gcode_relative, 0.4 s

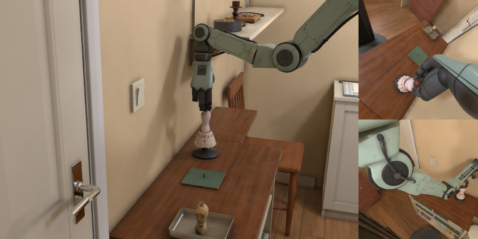R 623 -138 210, 5 -34 -94, -14 93 -35, 18, tips 19 37 148, 31 74 150, 8 74 149, -13 48 75. Camera 219 1504 713, 28 -90 -32, -95 -30 1

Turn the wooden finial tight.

G91 G1 X0.5 Y-0.3 Z-0.4 A0.3 B0.1 C-31.8 S2.8
M100 (thumb) 0.7 2.2 -0.9
M100 (index) 0.2 -1.0 -0.4
M100 (middle) 0.2 -1.5 -0.3
M100 (ring) 0.0 0.7 -3.8
